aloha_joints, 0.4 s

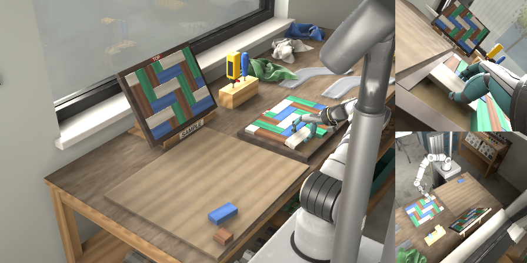R joints 93 58 33 71 35 53 -95, 360 -448 41, 30 14 -94, 95 -1 30, 36, tips 14 15 104, 18 64 105, 3 65 105. Torso joints 482. Base. Camera -298 896 959, 55 -65 -52, -78 -63 -3
[1.630, 1.015, 0.571, 1.241, 0.611, 0.930, -1.661, 0.45, 0.014, 0.015, 0.104, 0.018, 0.064, 0.105, 0.003, 0.065, 0.105, 0.482, 0.000, 0.000, 0.000]

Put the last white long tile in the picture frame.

[1.621, 1.027, 0.569, 1.230, 0.610, 0.924, -1.661, 0.51, 0.013, 0.013, 0.105, 0.018, 0.067, 0.105, 0.003, 0.067, 0.105, 0.482, 0.000, 0.000, 0.000]
